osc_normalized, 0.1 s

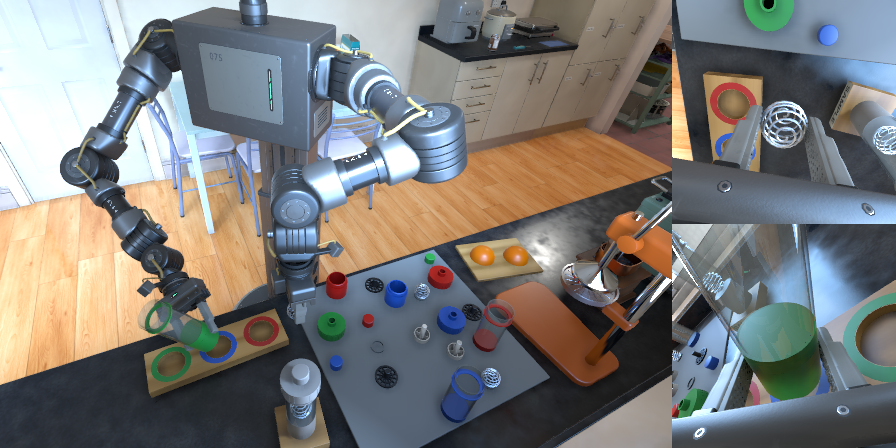R 572 104 79, 52 78 -34, 61 -62 -50, 56. L 498 304 186, 0 -1 -100, 79 62 -1, 40. Base. Camera 945 514 835, -73 -22 -65, -34 94 5

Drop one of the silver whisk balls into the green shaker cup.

[-0.028, 0.019, 0.026, 0.050, 0.068, 0.000, 0.17, 0.068, -0.118, 0.056, 0.000, 0.001, 0.037, 0.34, 0.000, 0.000, 0.000]
